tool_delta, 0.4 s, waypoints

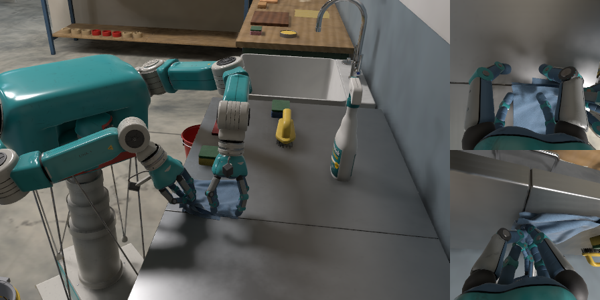R -73 618 825, 57 82 0, 55 -38 75, 0, tips 0 -3 120, 10 0 128, 0 6 124, -4 0 126. L 17 613 793, -5 94 -35, -76 -26 -60, 63, tips 0 38 123, 38 0 123, 0 -38 124, -38 0 124. Camera 653, 1 50 87, 100 -2 0

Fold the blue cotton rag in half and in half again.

R500500503499499500500t500527476i447500443m500460452r546500447 L492501514499499504499t500500500i501500500m500500500r500500500
